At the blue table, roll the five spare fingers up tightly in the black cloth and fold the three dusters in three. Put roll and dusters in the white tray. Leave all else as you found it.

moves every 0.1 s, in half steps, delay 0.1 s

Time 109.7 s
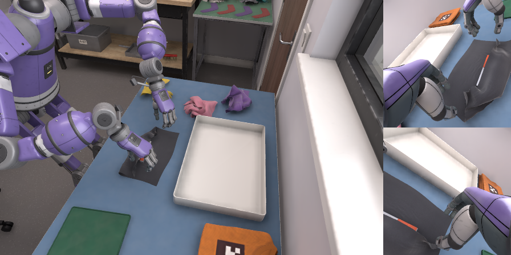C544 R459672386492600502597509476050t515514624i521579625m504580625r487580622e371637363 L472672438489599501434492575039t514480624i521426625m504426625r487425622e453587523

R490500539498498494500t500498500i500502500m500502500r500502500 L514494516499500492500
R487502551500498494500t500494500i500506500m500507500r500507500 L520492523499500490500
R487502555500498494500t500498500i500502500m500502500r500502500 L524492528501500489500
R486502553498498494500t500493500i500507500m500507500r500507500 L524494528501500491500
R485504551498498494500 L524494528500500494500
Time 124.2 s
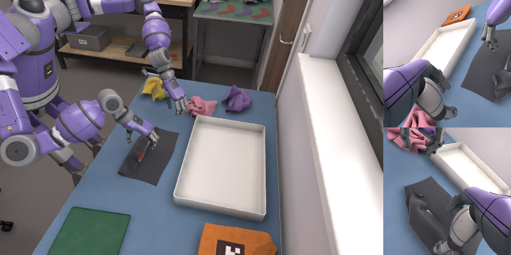C544 R454675412486599499599514508073t515503624i521591625m504591625r487591622e377643371 L484668453500600500434500575039t514480624i521426625m504426625r487425622e450583535

R501496497501470496500
R501496497501472496500t500498500i500502500m500502500r500502500
R502496499501470496500
R502496499501470497500
R502496499501470497500
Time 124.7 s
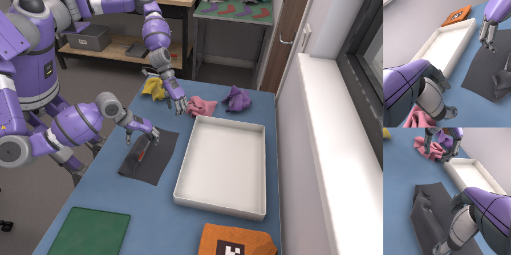C544 R455673412491600496593510535078t515500624i521593625m504593625r487594622e375639367 L484668453500600500434500575039t514480624i521426625m504426625r487425622e450583535

R501496497501468497500t500499500i500501500m500501500r500501500
R501498497503468497500
R502498499503468497500
R500498500503468497500
R501498497504466499500i500501500m500501500
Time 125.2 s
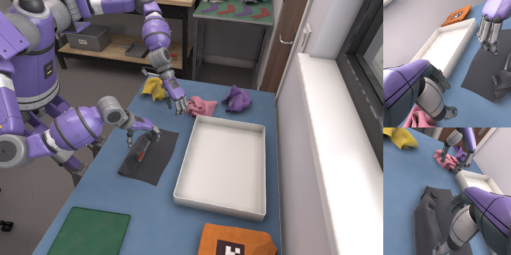C544 R456673412495600495579507561080t515499624i521594625m504594625r487595622e376636364 L484668453500600500434500575039t514480624i521426625m504426625r487425622e450583535

R501498497504466499500
R502498499501466497500
R501498497501464497500
R501498497504464499500t500499500r500501500
R501500497504462501500
